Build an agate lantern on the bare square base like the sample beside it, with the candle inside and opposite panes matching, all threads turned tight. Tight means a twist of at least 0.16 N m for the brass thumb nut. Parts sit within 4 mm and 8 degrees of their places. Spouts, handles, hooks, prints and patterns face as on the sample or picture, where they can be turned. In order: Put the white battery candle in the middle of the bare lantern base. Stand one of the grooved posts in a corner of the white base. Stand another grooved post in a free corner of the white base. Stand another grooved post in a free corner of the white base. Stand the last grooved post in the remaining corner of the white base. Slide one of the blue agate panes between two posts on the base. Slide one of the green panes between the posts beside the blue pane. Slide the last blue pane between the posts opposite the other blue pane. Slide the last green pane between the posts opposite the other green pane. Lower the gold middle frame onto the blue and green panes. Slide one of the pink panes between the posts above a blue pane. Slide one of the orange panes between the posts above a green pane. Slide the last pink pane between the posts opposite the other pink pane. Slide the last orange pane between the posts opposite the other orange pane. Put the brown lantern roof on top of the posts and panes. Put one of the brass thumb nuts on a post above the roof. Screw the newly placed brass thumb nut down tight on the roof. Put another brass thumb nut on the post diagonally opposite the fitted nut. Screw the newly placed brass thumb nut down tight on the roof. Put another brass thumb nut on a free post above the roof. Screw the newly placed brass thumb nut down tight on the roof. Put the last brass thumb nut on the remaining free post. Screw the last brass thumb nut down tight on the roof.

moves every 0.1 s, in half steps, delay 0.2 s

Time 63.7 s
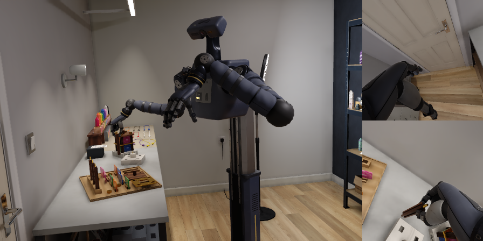C509 R390603794500600499400500499003t515534624i516560625m507545563r490543556l478542551e489565772 L497546539500600500584500555096t515512623i521394624m504394625r487393622l472396602e582543535

R530518578
R521522553500504498500
R512524530
R504516513
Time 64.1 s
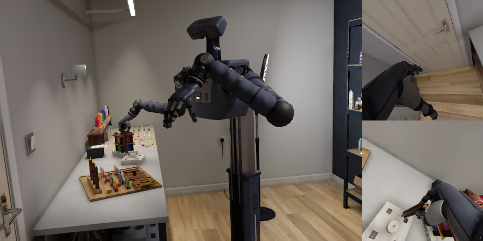C509 R398607813500600499400500507003t515534624i516560625m507545563r490543556l478542551e489563773 L497545540500600500584500555096t515512623i521394624m504394625r487393622l472396602e582543535

R501506504502500500500
hold
hold
R500502500500504502500
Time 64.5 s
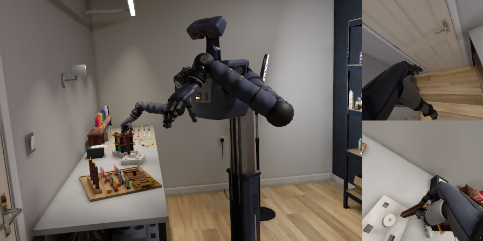C509 R399610816500600499400500508003t515534624i516560625m507545563r490543556l478542551e489563773 L497546539500600500584500555096t515512623i521394624m504394625r487393622l472396602e582543535

R500504500499508504500
R500508500499506504500
R500510500500504502500
R502512500
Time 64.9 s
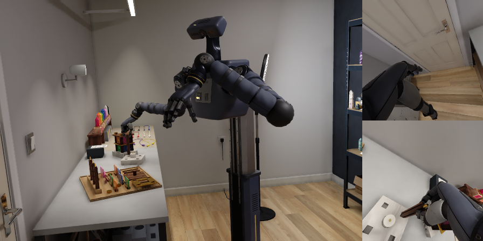C509 R399611816498600499401498511003t515534624i516560625m507545563r490543556l478542551e490565772 L497546540500600500584500555096t515512623i521394624m504394625r487393622l472396602e582543535

R500512500
R500512500t503515495i502485494
R500510500
hold
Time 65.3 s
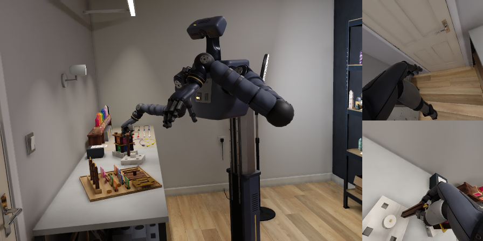C509 R399613816498600499401498512003t515534624i516560625m507545563r490543556l478542551e490566772 L497546540500600500584500555096t515512623i521394624m504394625r487393622l472396602e582543535

hold
hold
hold
R500504500t504525489i505475489m500500501r500500501l501499501
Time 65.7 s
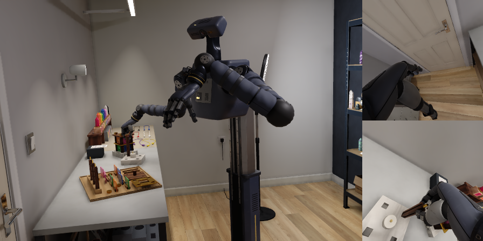C509 R399614815498600499401498512003t515534624i516560625m507545563r490543556l478542551e490566772 L497546539500600500584500555096t515512623i521394624m504394625r487393622l472396602e582543535

R500506500t506538480i508464479
R500510500t506539478i508462477
R502514500r500500499
R502520500
R502524502t506537480i508461477m500500499
R502528502
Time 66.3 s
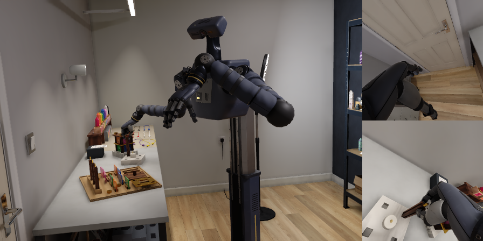C509 R399615815497600499401497512001t516537623i516560625m507545563r490543556l478541551e489566771 L497546539500600500584500555096t515512623i521394624m504394625r487393622l472396602e582543535

R502534502
R504538502
R506540503t505537479i508461476l500501499
R506542503
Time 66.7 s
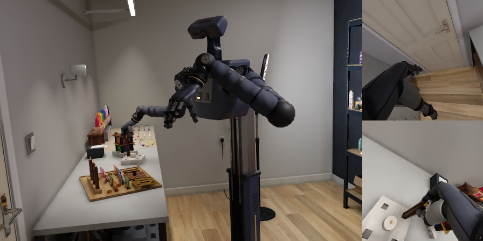C509 R398616815496600500401496512000t516537623i516560625m507545562r490543556l478541551e488566771 L498546539500600500584500555096t515512623i521394624m504394625r487393622l472396602e582543535

R504542502
R504538502
R506534503
hold
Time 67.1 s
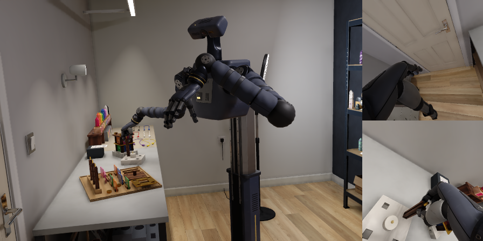C509 R398618815496600500401496512000t515538622i516561625m507545562r490543556l478542550e488567770 L498546539500600500584500555096t515512623i521394624m504394625r487393622l472396602e582543535

hold
R505524505
R505518505
R503512504
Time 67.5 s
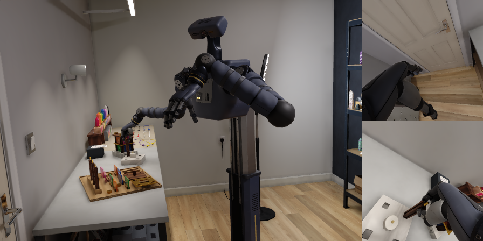C509 R398618815496600500401496512000t515538622i516561625m507545562r490543556l478542550e488567770 L498546539500600500584500555096t515512623i521394624m504394625r487393622l472396602e582543535

R504510502
hold
hold
R504520501
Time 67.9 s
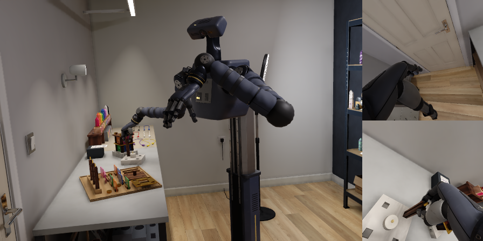C509 R398618815497600499401497512000t515538622i516561625m507545562r490543556l478542550e489567770 L497546539500600500584500555096t515512623i521394624m504394625r487393622l472396602e582543535

R504530501
R504534501
R504536502
R503538504
R505538505
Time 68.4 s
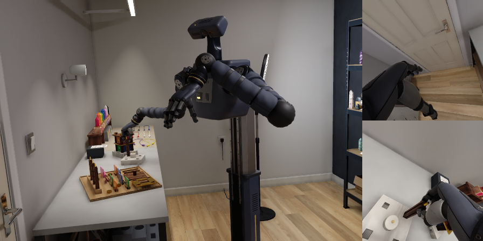C509 R398619815496600500401496512000t515538622i516561625m507545562r490543556l478542550e488567770 L498546539500600500584500555096t515512623i521394624m504394625r487393622l472396602e582543535

hold
R506534503
R504526502
R506520503
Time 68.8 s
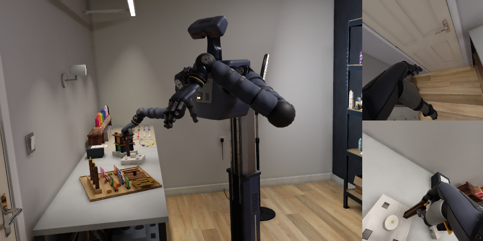C509 R398620815496600500401496512000t515538622i516561625m507545562r490543556l478542550e487567770 L498546539500600500584500555096t515512623i521394624m504394625r487393622l472396602e582543535

R506516503
R504512502
hold
hold
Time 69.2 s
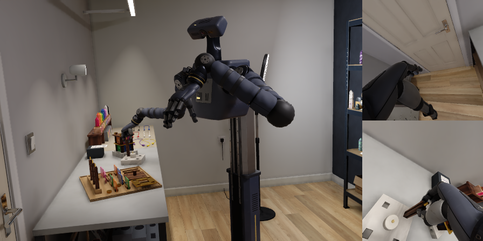C509 R398620815497600499401497512000t515538622i516561625m507545562r490543556l478542550e488567770 L497546539500600500584500555096t515512623i521394624m504394625r487393622l472396602e582543535

Rt503520492i504478491
Rt500499500i500499500
R504512501i499502500
R504512501500500498500t498498500i497502500
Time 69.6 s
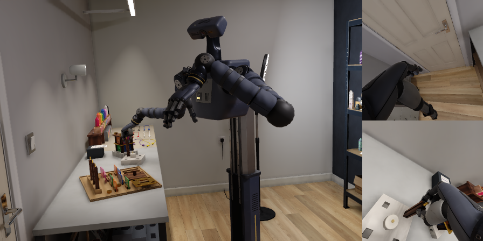C509 R399619816497600499401497512002t517536623i519562625m507545562r490543556l478542550e488567770 L497546539500600500584500555096t515512623i521394624m504394625r487393622l472396602e582543535

Rt499497500i499503500
Rt500492500i499504499m500499503r500499502l500499501
Rt500491501i499505500m500499507r500497503l501497503
Rm500499509r500498506l500498504
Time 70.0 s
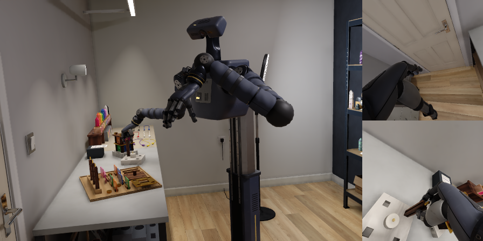C509 R399621816498600500401498512008t515533623i516566625m507544563r490543556l478542551e488568770 L497545540500600500584500555096t515512623i521394624m504394625r487393622l472396602e582543535

Rt500497501i499500500r500499504l501498506
Rm499500505r500500503
Ri500498500r500501504l501500504
hold
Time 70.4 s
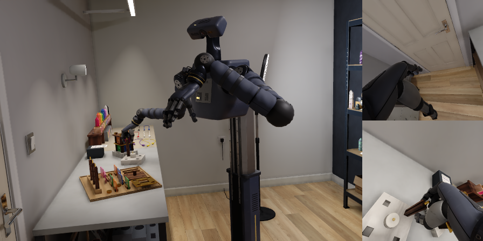C509 R399621816498600500401498512015t515526624i515569625m507543572r490540561l478539557e488568770 L497545539500600500584500555096t515512623i521394624m504394625r487393622l472396602e582543535

Rr500500502l500500502
R500490500t500498500i500501500m500501501r500500502
R500474500
R500456500r500499501
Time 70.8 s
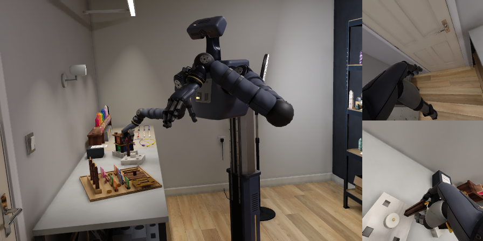C509 R399620816498600500401498512015t515526624i515568626m506543573r490541565l478539559e489567770 L497545540500600500584500555096t515512623i521394624m504394625r487393622l472396602e582543535

R500440498
R496436485
R489438460500498500500
R482454433500496500500
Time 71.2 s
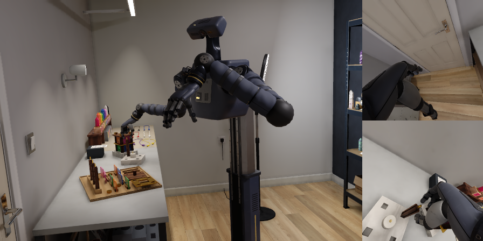C509 R399608814498600500401498512018t515524624i515570625m506544574r490540566l478539559e491565772 L497545540500600500584500555096t515512623i521394624m504394625r487393622l472396602e582543535

R475474412500492500500e510506497
R472492400498488498500
R473500398498486498500
R470502399500484500500
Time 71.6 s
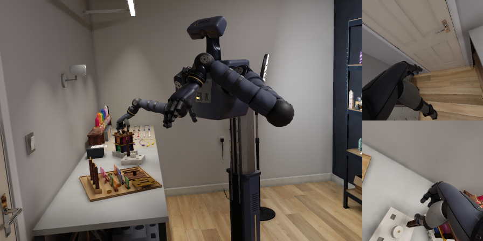C509 R394602796498600500400498507018t515524624i515570625m506544574r490540566l478539559e493566772 L497546539500600500584500555096t515512623i521394624m504394625r487393622l472396602e582543535

R470500399500484500500
R472500400498484500500
R472500400498484500500
R472502400500484500500
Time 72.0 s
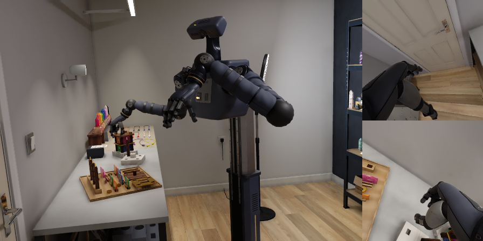C509 R388602774499600500400499495018t515524624i515570625m506544574r490540566l478539559e490568770 L497545540500600500584500555096t515512623i521394624m504394625r487393622l472396602e582543535

R472502400500482500500
R472500400498482500500
R470500399500484500500
R470502399500484500500
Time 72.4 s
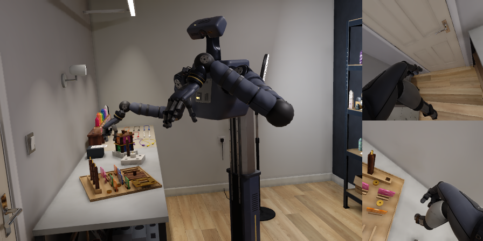C509 R381602752499600500402499482018t515524624i515570625m506544574r490540566l478539559e483569767 L497545539500600500584500555096t515512623i521394624m504394625r487393622l472396602e582543535

R473500398498484500500
R472500400500484500500
R472500400500484500500
R472500400498486500500
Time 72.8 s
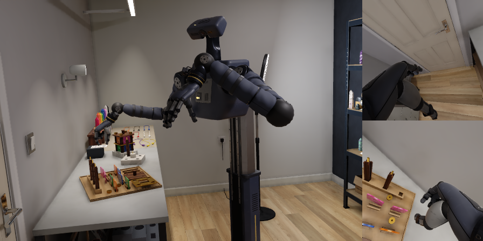C509 R375603729500600500405500470018t515524624i515570625m506544574r490540566l478539559e472569762 L497546539500600500584500555096t515512623i521394624m504394625r487393622l472396602e582543535

R472502402500488500500
R475506408500490500500
R478510421
R485516444498498502500
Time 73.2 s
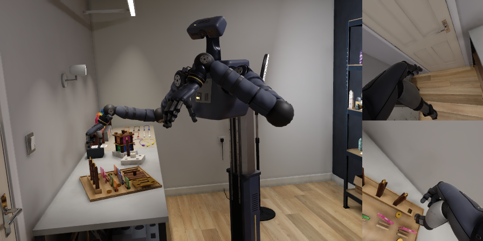C509 R369603708500600501408500461018t515524624i515570625m506544574r490540566l478539559e461570753 L497546539500600500584500555096t515512623i521394624m504394625r487393622l472396602e582543535

R492522467
R496518485
R499508496500498500500
hold
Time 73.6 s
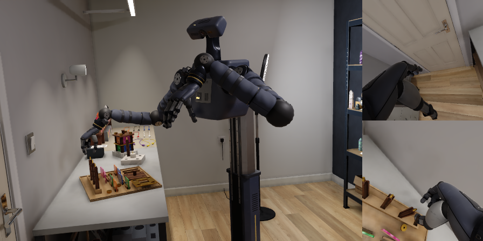C509 R367607699500600500408500460018t515524624i515570625m506544574r490540566l478539559e458573747 L497546539500600500584500555096t515512623i521394624m504394625r487393622l472396602e582543535

R500500500500500500500
hold
R502504500500498500500
R502514502500494500500
R502524502
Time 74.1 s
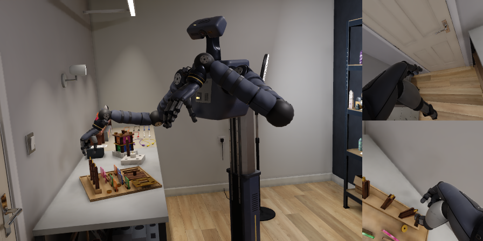C509 R367608699500600500409500459018t515524624i515570625m506544574r490540566l478539559e458573747 L497546539500600500584500555096t515512623i521394624m504394625r487393622l472396602e582543535

R502532502500498500500
R500536500500498500500
R500536500
R500532500
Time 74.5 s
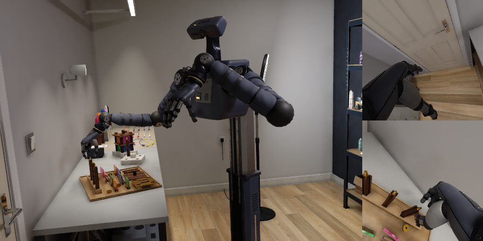C509 R367614699500600500410500457018t515524624i515570625m506544574r490540566l478539559e459574746 L497546540500600500584500555096t515512623i521394624m504394625r487393622l472396602e582543535

R500526500
R500516500
hold
hold
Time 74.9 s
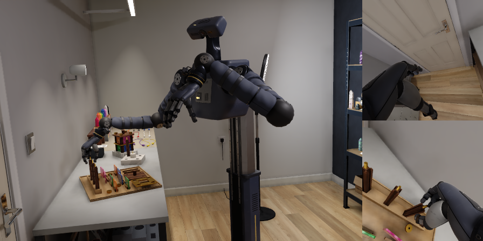C509 R367620699500600500410500456018t515524624i515570625m506544574r490540566l478539559e460575745 L497546539500600500584500555096t515512623i521394624m504394625r487393622l472396602e582543535

hold
Rt500505500i500495500
hold
R500500500i500495500
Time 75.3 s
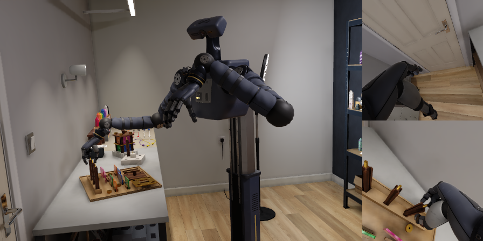C509 R367620699500600500410500456017t515525624i515569626m506544574r490540566l478539559e460575745 L497546539500600500584500555096t515512623i521394624m504394625r487393622l472396602e582543535

Rt500504500i500494500
Rt500503500i500495500
Rt500503500i500494500
Rt500503500i500494500
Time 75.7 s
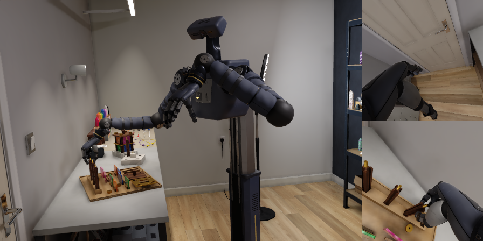C509 R367620699500600500410500456008t515530624i515562626m506544574r490540566l478539559e460575745 L497546539500600500584500555096t515512623i521394624m504394625r487393622l472396602e582543535

Rt500499500i500498499
Rt500506498i501493497m500500499l501500499
Rt501513496i502488495m500500497r500500497l501500497
Rt502518494i503485494
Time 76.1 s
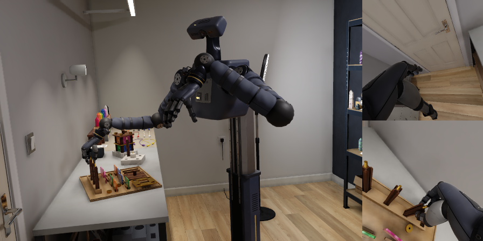C509 R367620699500600500410500456007t515530624i516559625m506544574r490540566l478539559e460575745 L497546539500600500584500555096t515512623i521394624m504394625r487393622l472396602e582543535

Rm500500497r500500497
Rm500500497r500500497l501501498
Ri502485494m500500497l501501498
Rm500500497r500500497l500501498
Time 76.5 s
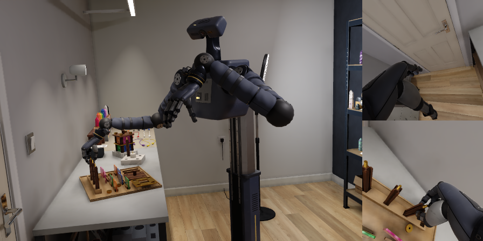C509 R367620699500600500410500456004t515532624i517558625m506544570r490540562l479539556e460575745 L497546539500600500584500555096t515512623i521394624m504394625r487393622l472396602e582543535

Rm500500497r500500497l500500498
hold
R502496500m500500497r500501497l500501498
R502488500
